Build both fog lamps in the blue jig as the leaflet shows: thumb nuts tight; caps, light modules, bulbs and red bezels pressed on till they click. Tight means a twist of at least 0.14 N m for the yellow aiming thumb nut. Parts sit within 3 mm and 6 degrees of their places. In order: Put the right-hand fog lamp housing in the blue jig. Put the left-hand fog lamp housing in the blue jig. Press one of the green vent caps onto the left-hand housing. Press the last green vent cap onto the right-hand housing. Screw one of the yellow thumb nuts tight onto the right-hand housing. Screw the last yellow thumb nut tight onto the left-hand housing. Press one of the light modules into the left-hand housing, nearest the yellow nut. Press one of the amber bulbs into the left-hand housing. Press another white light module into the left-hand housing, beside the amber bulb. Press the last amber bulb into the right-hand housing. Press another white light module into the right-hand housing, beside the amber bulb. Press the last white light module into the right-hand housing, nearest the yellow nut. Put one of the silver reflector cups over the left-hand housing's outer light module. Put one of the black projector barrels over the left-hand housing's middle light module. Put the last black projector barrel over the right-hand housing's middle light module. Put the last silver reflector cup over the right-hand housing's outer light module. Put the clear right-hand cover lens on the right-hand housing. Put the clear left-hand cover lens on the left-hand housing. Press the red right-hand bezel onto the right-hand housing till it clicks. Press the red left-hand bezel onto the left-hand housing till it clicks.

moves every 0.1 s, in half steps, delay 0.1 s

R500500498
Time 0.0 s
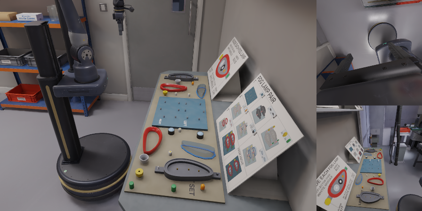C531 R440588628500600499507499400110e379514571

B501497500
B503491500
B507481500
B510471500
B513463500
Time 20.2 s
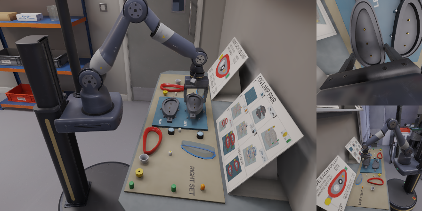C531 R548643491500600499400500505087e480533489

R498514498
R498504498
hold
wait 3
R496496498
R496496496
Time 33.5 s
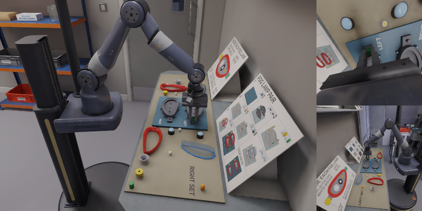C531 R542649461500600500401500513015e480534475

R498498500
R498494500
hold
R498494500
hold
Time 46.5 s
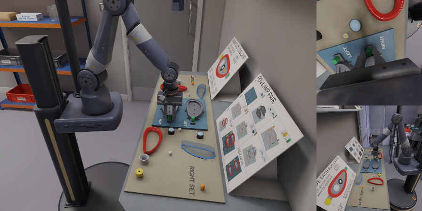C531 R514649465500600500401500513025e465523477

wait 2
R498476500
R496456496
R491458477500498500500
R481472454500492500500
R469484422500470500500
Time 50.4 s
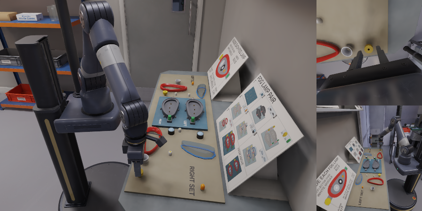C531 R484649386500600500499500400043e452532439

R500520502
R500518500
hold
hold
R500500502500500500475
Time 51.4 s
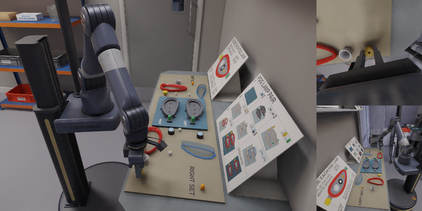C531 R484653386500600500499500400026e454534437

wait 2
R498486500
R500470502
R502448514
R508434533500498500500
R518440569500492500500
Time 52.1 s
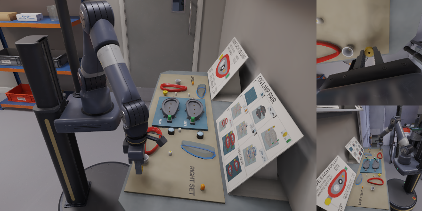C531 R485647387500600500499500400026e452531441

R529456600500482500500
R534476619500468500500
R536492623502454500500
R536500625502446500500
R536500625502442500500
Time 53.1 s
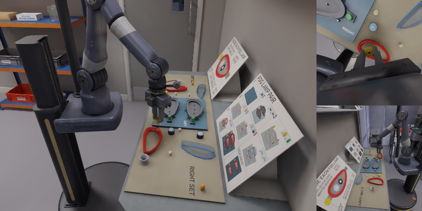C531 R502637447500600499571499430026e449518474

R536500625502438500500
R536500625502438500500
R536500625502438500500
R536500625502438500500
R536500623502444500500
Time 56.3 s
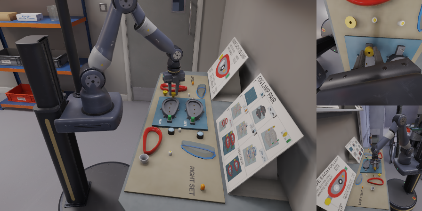C531 R522646516500600500598500521026e467525500

R500504498
hold
hold
R500502498500546500500
R500502498500590500500
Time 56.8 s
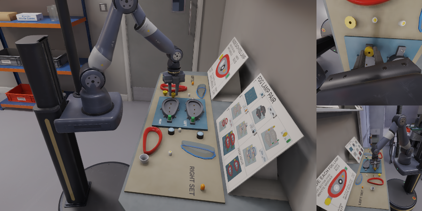C531 R522647516500600500599500517026e467525500

R500502498500606500500
R500502498500608500500
R500502498500606500500
R500502498502608500500
R498502498502608500500
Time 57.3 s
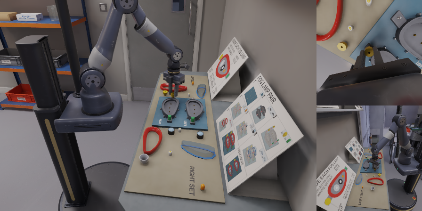C531 R522647516500600500569500428026e467525500

R498502498500608500500
R498502498500608500500
R498502498500608500500
R498502498500608500500
R498502498500608500500
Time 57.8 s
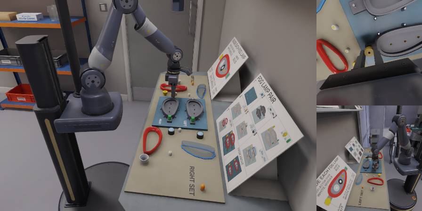C531 R522647516500600500475500403026e467525500

R498502498502608500500
R498502498502608500500
R498502498500608500500
R498502498500606500500
R498502500500608500500
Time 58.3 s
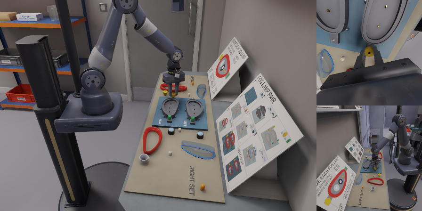C531 R522647516500600500405500469025e467525500

R498502500500608500500
R498502500502608500500
R498502500502608500500
R498502500500608500500
R500502500500600500500
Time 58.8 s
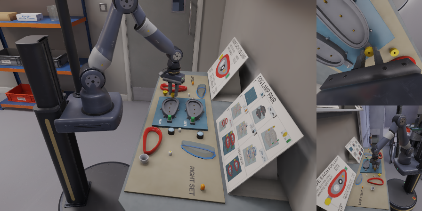C531 R522647516500600500423500563025e467525500

R500502500502564500500
R500502500502524500511
hold
hold
R498500498
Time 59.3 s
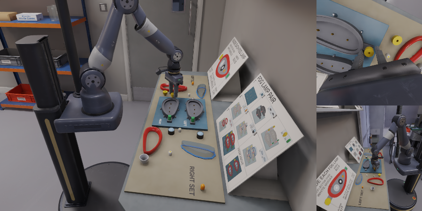C531 R522647517500600500452500588036e468525500

R498500498500492498500
R498498498500454498500
R498498500500412500500
R498498498500394500500
R500498498498390500500
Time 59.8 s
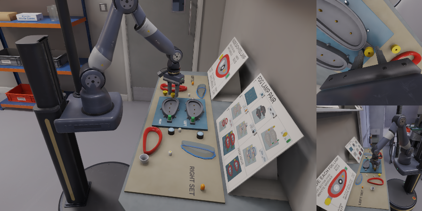C531 R522647517500600500419500559036e468525500

R498498498498390500500
R498500500500388500500
R498500500500390500500
R500498498500390500500
R500498498500390500500
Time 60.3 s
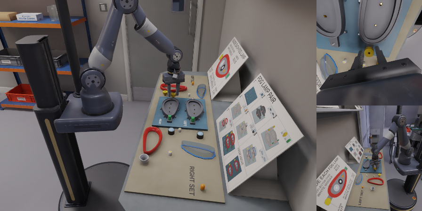C531 R522647516500600500408500460036e468525500

R498498498500392500500
R498500500500390500500
R498500500500388500500
R500498498500390500500
R498498498498390500500
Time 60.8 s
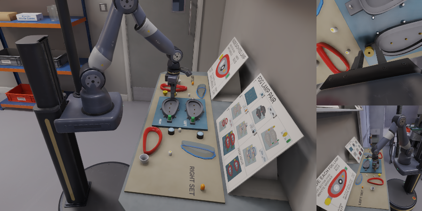C531 R522647516500600500489500401036e468525500

R498498498498392498500
R498500500500390500500
R500500500500390500500
R500498498500390500500
R498498498500390500500
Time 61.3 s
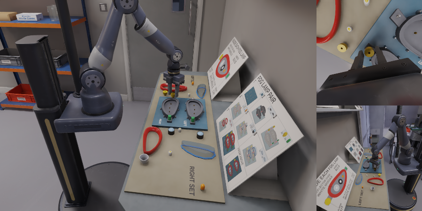C531 R522647516500600500579500439036e468525500

R498498498500390500500
R498500500500390500500
R500498500500388498500
R500498500500390498500
R498498498498390500500
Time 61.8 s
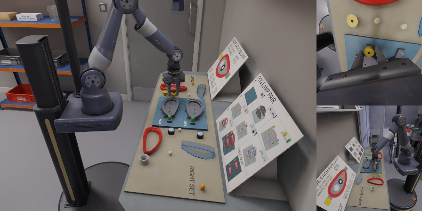C531 R522647516500600500592500539036e467525500

R498500498498392500500
R498500498500390500500
R498500498500388500500
R500498500500396498500
R500498500500436498500
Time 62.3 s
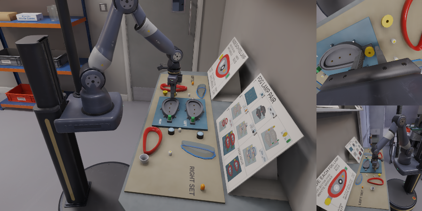C531 R522647516500600500514500599036e468525500

R498498498500478500500
hold
R498500500500500500481
hold
hold
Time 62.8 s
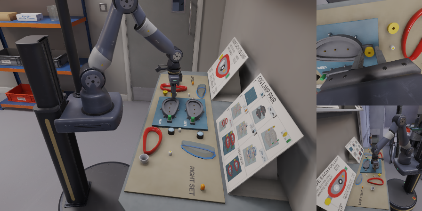C531 R522647516500600500495500600030e467525500

R500498498
hold
hold
hold
R498498498500546500500
R498498498500594500500
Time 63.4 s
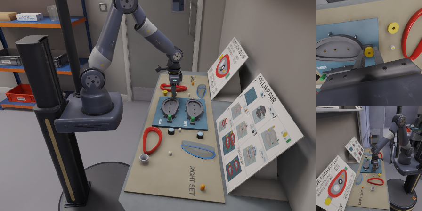C531 R522647516500600500500500600027e467525500

R498498498502608500500
R498498500502608500500
R498500500500610500500
R498500500500610500500
R500498498502610500500
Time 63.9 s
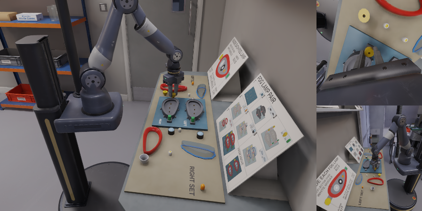C531 R522647516500600499585500553027e467525500

R500498498502612500500
R498500498502610500500
R498500500500612500500
R498498498500612500500
R498498498502608500500
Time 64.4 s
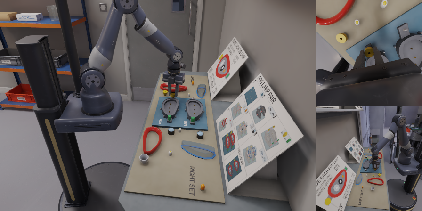C531 R522647516500600500588500452027e468525500

R498500498500608500500
R498500500500610500500
R498498500502610500500
R500498500502612500500
R500500500500612500500
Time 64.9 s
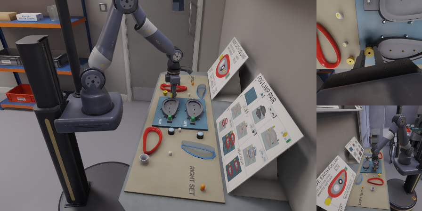C531 R522647516500600500504500400027e468525500

R498500500500610500500
R498498500502610498500
R498500498502612500500
R500500498502610500500
R500500500500610500500
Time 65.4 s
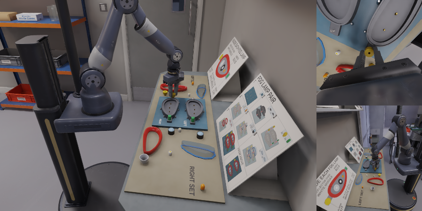C531 R522647516499600500416499446027e468525500

R500500500500612498500
R498500500502612498500
R498500500502612500500
R500500498500610500500
R500500498500610500500
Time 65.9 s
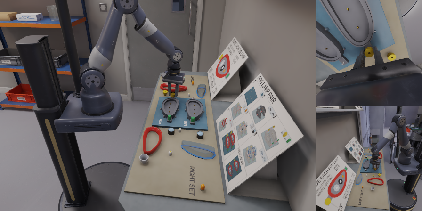C531 R522647516500600500411500546027e468525500

R500500498500604500500
R500500498500564498500
R498500500500522498510
hold
hold
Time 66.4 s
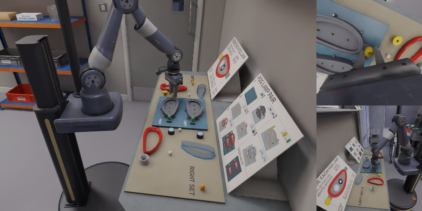C531 R522647516500600500452500588034e468525500

R500498498
R500498498500492500500
R498498498500454500500
R498498498500412500500
R498498498500392500500
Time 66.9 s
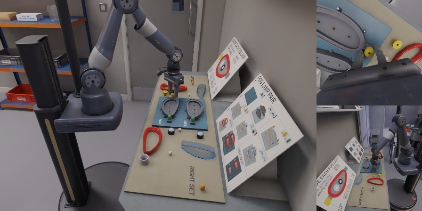C531 R522647516500600500433500574037e468525500

R498500500500392500500
R498500500498392500500
R500498500498388500500
R500498498500390500500
R498498498500390500500
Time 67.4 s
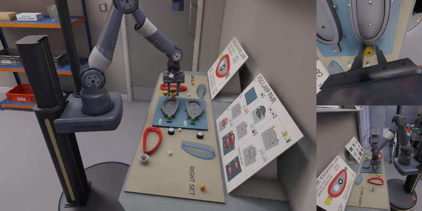C531 R522647516500600499402500480037e468525500

R498500498500390500500
R498500500500388500500
R500498500500388500500
R500498498500390500500
R498498498500392500500
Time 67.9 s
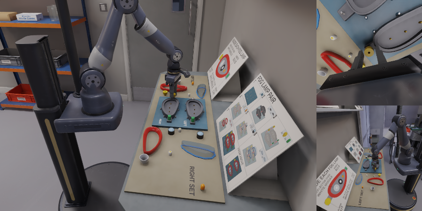C531 R522647516500600500469500405037e468525500

R498500498500392500500
R498498500500390500500
R500498500498390498500
R500498500498390498500
R498500498500390500500
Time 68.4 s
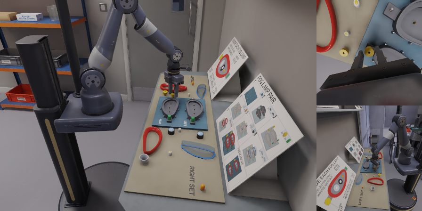C531 R522647516501600500566499425037e467525500

R498500498500392500500
R498498498500390500500
R498498500498390500500
R500498498498390500500
R500498498500390500500
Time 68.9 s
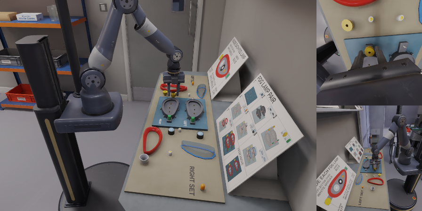C531 R522647516500600500598500518037e467525500

R498500498500390500500
R498500500500390500500
R498498500500390500500
R500498500500390498500
R500498498500396498500
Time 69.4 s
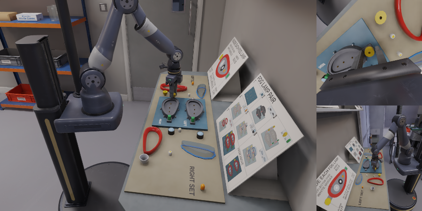C531 R522647516500600500534500594037e468525500

R498498498500436500500
hold
R498500500500496500500
R500500500500500500480
hold
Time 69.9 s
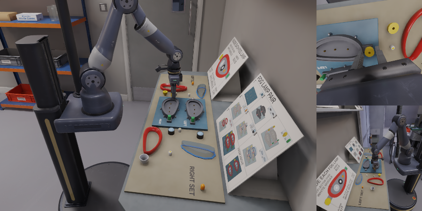C531 R522647516500600500495500600036e467525500

hold
hold
hold
hold
R498498498500546500500
R498500498500592500500
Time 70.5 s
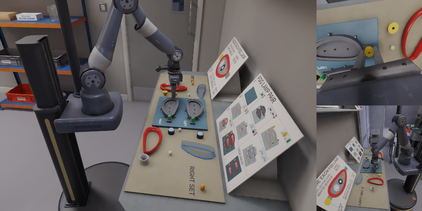C531 R522647516500600500500500600026e468525500

R498500498500610500500
R498500498500608500500
R498500498500610500500
R498500498500612500500
R498500498502610500500
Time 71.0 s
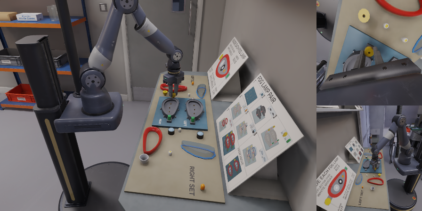C531 R522647516500600500585500552026e467525500

R498500498502610500500
R498500498500612500500
R498500498500612500500
R498500498500610500500
R498500498500610500500
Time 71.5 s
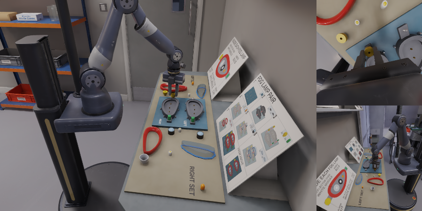C531 R522647516500600500588500453026e467525500

R498500498500610500500
R498500498502610500500
R498500498502610500500
R498500498502610500500
R498500498502612500500
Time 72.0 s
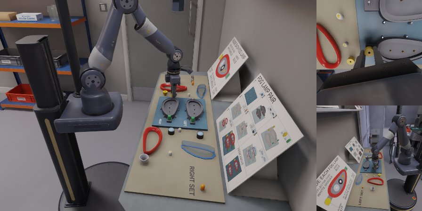C531 R522647516500600500504500400026e467525500

R498500498502610500500
R498500498502610500500
R498500500502610500500
R498500500500612500500
R498500500500610500500
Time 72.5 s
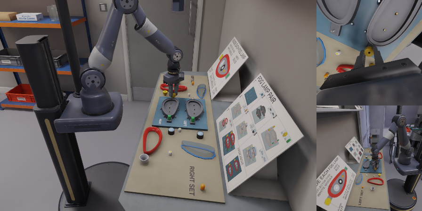C531 R522647516500600500416500446026e468525500

R498500498502610500500
R498500498502610500500
R498500498500610500500
R498500500500610500500
R498500500500610500500
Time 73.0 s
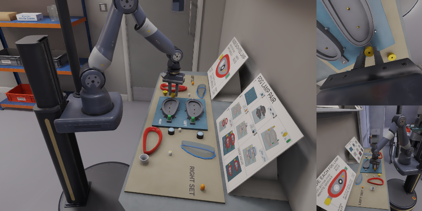C531 R522647516500600500411500546026e468525500

R498500500500602500500
R498500498502564500500
R498500498502524500510
R498500498500504500500
hold
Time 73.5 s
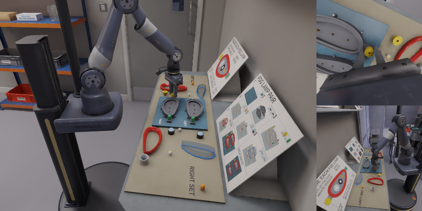C531 R522647516500600500453500588035e468525500

hold
R500498500500492500500
R500498500500456500500
R498498500500418500500
R498498498500400500500
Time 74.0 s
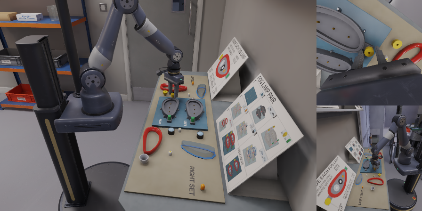C531 R522647516500600500434500575036e468525500

R498500498500398500500
R500500498500396500500
R500498500500398500500
R498498500500396500500
R498498498500398498500
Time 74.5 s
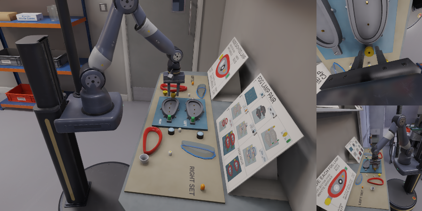C531 R522647516500600500401500488036e468525500

R498498498500396498500
R498498498500398500500
R500500500498396500500
R500500500498396500500
R498498500500396500500
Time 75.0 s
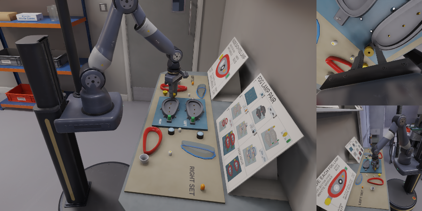C531 R522647516500600500454500411036e467525500

R498498498500396500500
R498500498500396500500
R498500498500398500500
R500498498500398500500
R500498498498396500500
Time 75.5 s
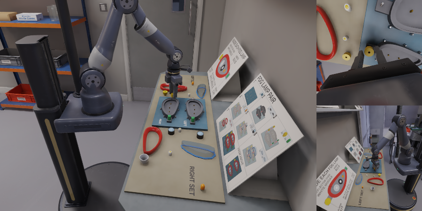C531 R522647516500600500548500412036e467525500

R498498500498398500500
R498498500500404500500
R500500500500440500500
R500500498500478498500
hold
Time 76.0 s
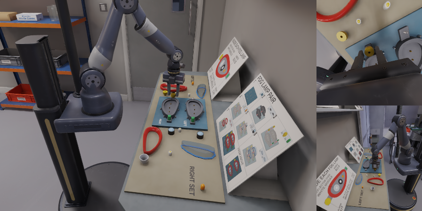C531 R522647516500600500595500469036e468525500

R498498498500500500485
hold
hold
hold
R498500500500508500500
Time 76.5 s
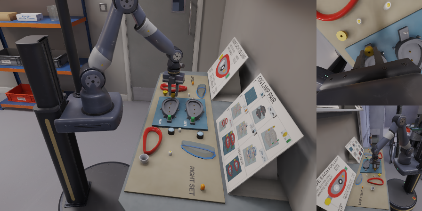C531 R522647516500600500595500469026e467525500

R498500500500544500500
R498500500502584500500
R498500500502600500500
R498500500502604500500
R498500500502604500500
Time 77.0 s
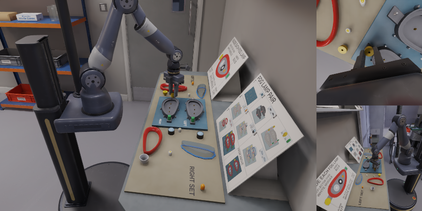C531 R522647516500600500560500420026e467525500

R498500498502604500500
R498500498502606500500
R498500498502606500500
R498500498502604500500
R498500498502604500500
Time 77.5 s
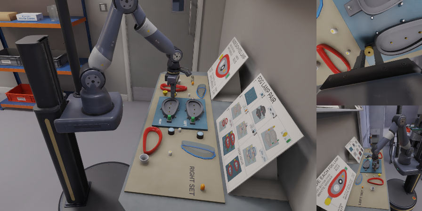C531 R522647516500600500467500406026e467525500

R498500498500606500500
R498500498500606500500
R498500498502604500500
R498500498502604500500
R498500498500604500500
